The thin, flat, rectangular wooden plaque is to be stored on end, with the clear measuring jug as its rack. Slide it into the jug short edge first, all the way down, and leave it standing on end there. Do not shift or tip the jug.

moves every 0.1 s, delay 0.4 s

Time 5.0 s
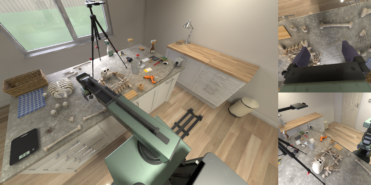C549 R408648369500600500423500437094e428600353

hold
R506500505500496500500
R516500512500490500500
R526500520500483500500
R534500526500478500500
R537500530500476500500
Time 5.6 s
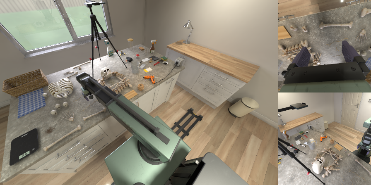C549 R409648369500600500423500436094e428600353

R538500530500475500500
R539500530500475500500
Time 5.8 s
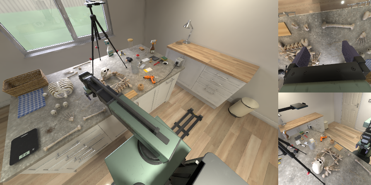C549 R413648372500600500430500429094e430600355

R539500530501475499500
R539500531501475499500
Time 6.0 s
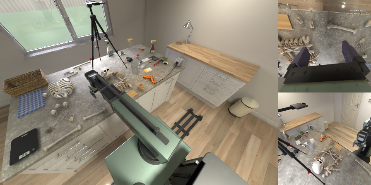C549 R421648379500600500444500417094e437600359

R538500531501475500500
R538500530500476500500
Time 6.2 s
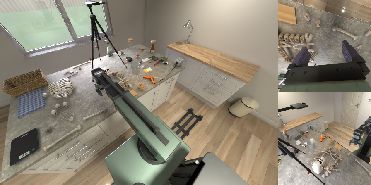C549 R429648385499600499460499408094e444600365

R539500530500476499500
R539500531501475499500
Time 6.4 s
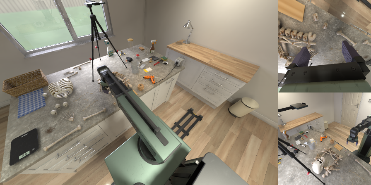C549 R438648392500600500479500402094e451600370

R539500531501474500500
R538500530500474500500
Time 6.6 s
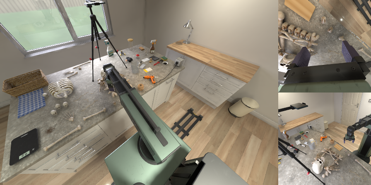C549 R446648399499600500497500400094e457600376

R538500530500475499500
R534500527501478499500
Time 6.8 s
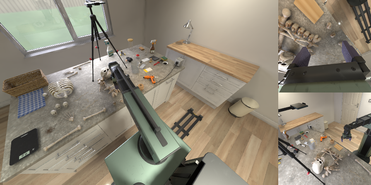C549 R454648405500600499516499401094e464600382

R526500521501483499500
R515500512501490500500
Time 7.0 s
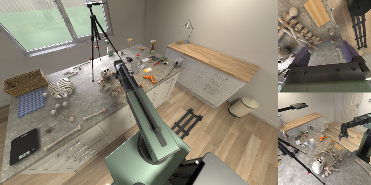C549 R463648412499600500535500406094e471600388

R505500505500496500500
R501500501
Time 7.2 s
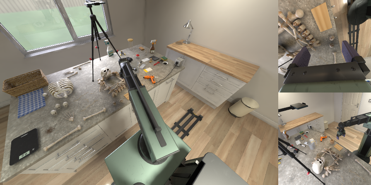C549 R471648418500600499552500415094e478600394

hold
hold
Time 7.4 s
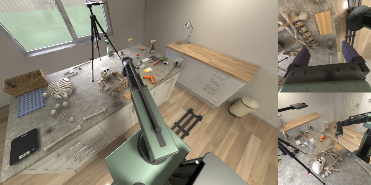C549 R476648422500600500561500421094e482600398

R500502500
R500506500e500506500
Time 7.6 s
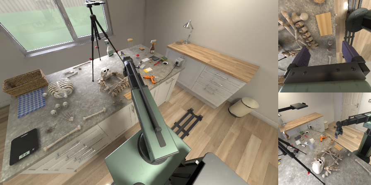C549 R476648423500600500563500422094e484600399

R500511500e500511500
R500516500e500516500
R500521500e500519500
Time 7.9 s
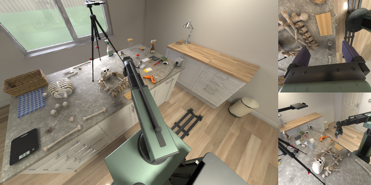C549 R476648423500600500563500422094e484600399

R500526500e500522500
R500529500e500522500
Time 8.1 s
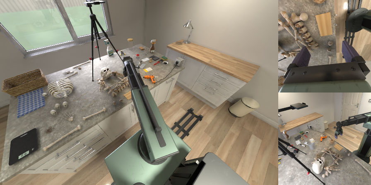C549 R476648423500600500563500422094e484599399

R500529500e500522500
R500528500e500522500
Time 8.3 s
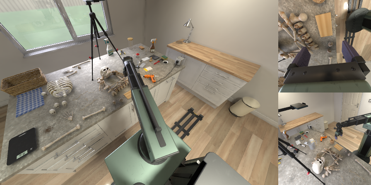C549 R476648423500600500563500422094e484599399

R500529500e500522500
R500528500e500522500
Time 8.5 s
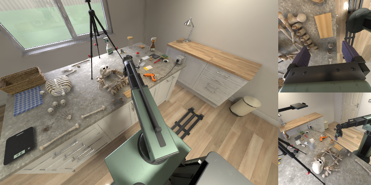C549 R477648423500600500563500422094e484598399

R500528500e500522500
R500529500e500522500
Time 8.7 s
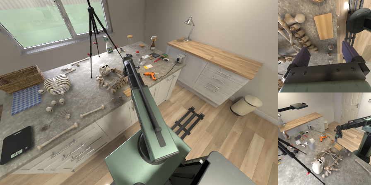C549 R477648423500600500563500422094e484598399

R500528500e500522500
R500529500e500522500
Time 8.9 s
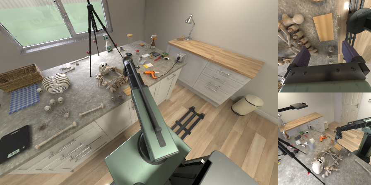C549 R477648423500600500563500422094e484598399

R500528500e500522500
R500529500e500522500
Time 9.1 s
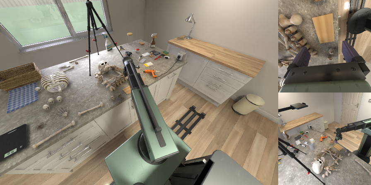C549 R477648423500600500563500422094e484598399

R500528500e500522500
R500528500e500522500
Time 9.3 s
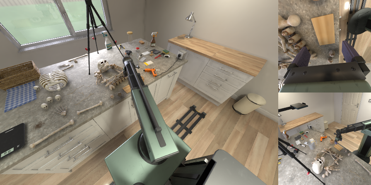C549 R477648423500600500563500422094e484598399

R500527500e500522500
R500525500e500522500
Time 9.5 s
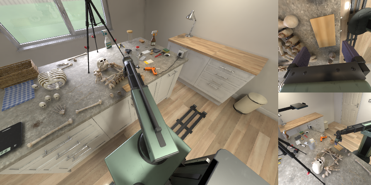C549 R477648423500600500563500422094e484598399

R500520500e500520500
R500512500e500512500
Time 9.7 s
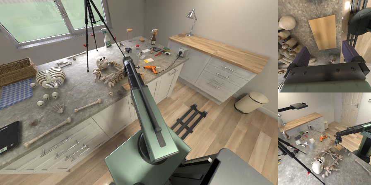C549 R477648423500600500563500422094e484598399

R500504500
hold
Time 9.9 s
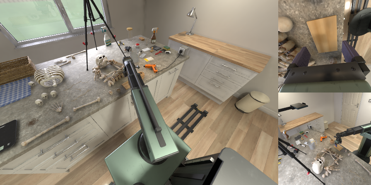C549 R477648423500600500563500422094e484598399

hold
R499500499500499500500
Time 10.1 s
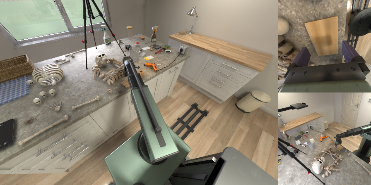C549 R477648423500600500563500422094e484599399

R499500497
hold
hold
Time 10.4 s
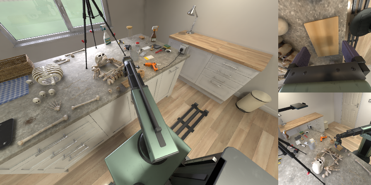C549 R476648423500600500563500422094e484600399

hold
R500502500
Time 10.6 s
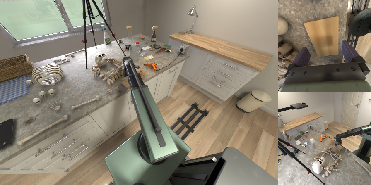C549 R476648423500600500563500423094e484600399

R500509500e500509500
R500518500e499517500
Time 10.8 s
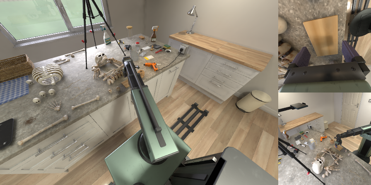C549 R476648422500600500563500423094e483600398

R500523500e500522500
R500521500e500521500
R500515500e500515500
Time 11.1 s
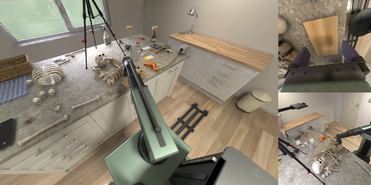C549 R476648422500600500563500423094e483600398

hold
hold
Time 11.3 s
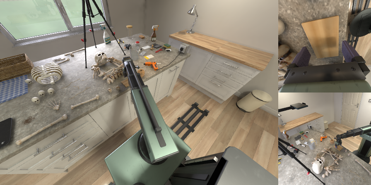C549 R476648422500600500563500423094e483600398

R500499500500500500490
hold
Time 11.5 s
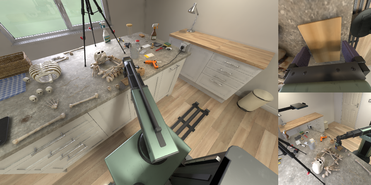C549 R476648422500600500563500423094e483600398

hold
hold
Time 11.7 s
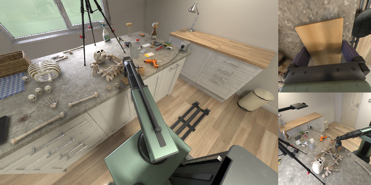C549 R476648422500600500563500423094e484600398

hold
R501500499500504500500
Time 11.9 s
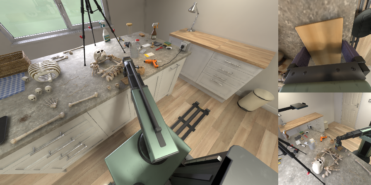C549 R476648422500600500563500423094e483600398

R502500497500510500493
R504500495500516500504
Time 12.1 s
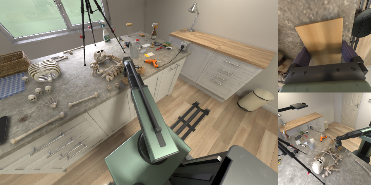C549 R476648422500600500563500423090e483600398

R505500493500521500500
R506500493500523500500
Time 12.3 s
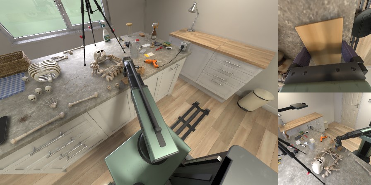C549 R476648422500600500563500423090e483600398

R506500493500524500500
R506500493500524500500
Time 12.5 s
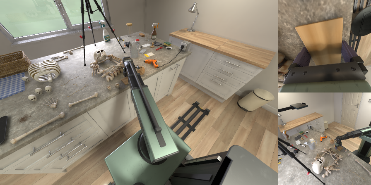C549 R477648422500600500558500418089e484600398

R506500492500524500500
R506500492500524500500
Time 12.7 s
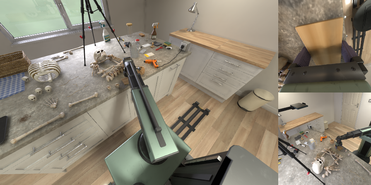C549 R478648420500600500544500410089e485600396

R505500493500524500500
R505500493500524500500
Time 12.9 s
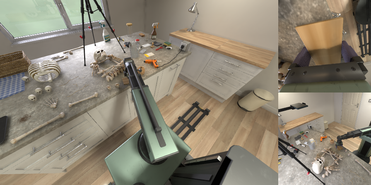C549 R479648419500600500527500404089e486600395

R506500493500524500500
R506500494500521500500
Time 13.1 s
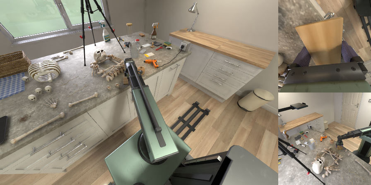C549 R481648417500600500508500400089e487600393

R504500495500516500500
R502500497500509500500
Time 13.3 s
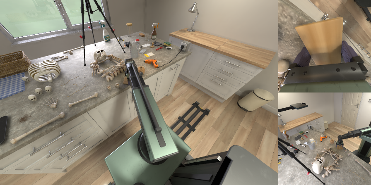C549 R482648415500600500490500401089e488600391

R501500499500503500500
hold
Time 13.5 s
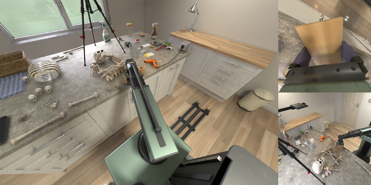C549 R483648414500600500472500404089e490600390

hold
R500500500500500500510
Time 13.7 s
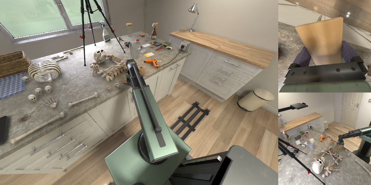C549 R484648413500600500459500409090e490600388

hold
hold
